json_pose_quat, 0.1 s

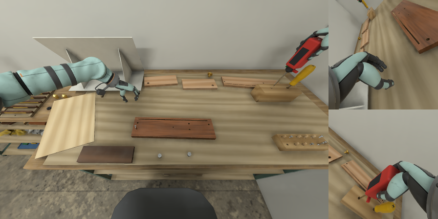R 615 -552 260, 4 12 -99, 100 0 4, 34, tips 2 16 103, 16 62 105, 5 65 105. L 565 168 54, -5 2 -100, -31 95 4, 34, tips 13 -16 105, 18 -62 105, 4 -63 105. Base. Head 0 42. Camera 166 -2 480, 62 0 -79, 0 -100 0
{"right": {"position": [0.615, -0.552, 0.260], "rotation": [0.028, -0.704, -0.707, -0.054], "gripper": 0.034, "thumb": [0.002, 0.016, 0.103], "index": [0.016, 0.062, 0.105], "middle": [0.005, 0.065, 0.105]}, "left": {"position": [0.565, 0.168, 0.054], "rotation": [0.021, 0.156, -0.987, -0.015], "gripper": 0.034, "thumb": [0.013, -0.016, 0.105], "index": [0.018, -0.062, 0.105], "middle": [0.004, -0.063, 0.105]}, "base": [0.000, 0.000, 0.000], "head": [-0.001, 0.732]}

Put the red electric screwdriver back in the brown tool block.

{"right": {"position": [0.614, -0.551, 0.261], "gripper": 0.020, "thumb": [0.014, 0.060, 0.083], "index": [0.017, 0.034, 0.094], "middle": [0.004, 0.045, 0.099]}, "left": {"middle": [0.004, -0.062, 0.105]}}
